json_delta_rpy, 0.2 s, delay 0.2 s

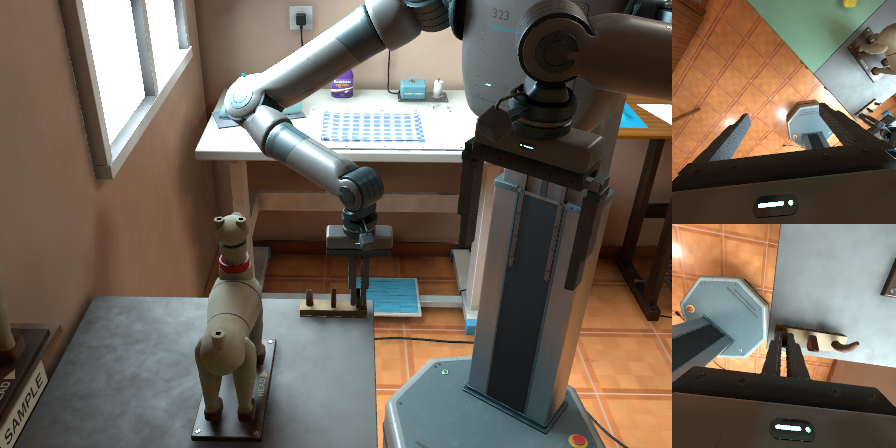R 354 -192 39, 0 0 -100, 62 -78 0, 9. L 597 232 457, 0 0 -100, 0 -100 0, 128. Base. Camera 1258 498 920, -66 -54 -52, -64 77 0

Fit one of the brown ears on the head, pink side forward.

{"right": {"position": {"x": 8.9, "y": -2.7, "z": 44.0}, "rotation": {"roll": 0.1, "pitch": -0.1, "yaw": 3.1}, "grip": 0.00}}
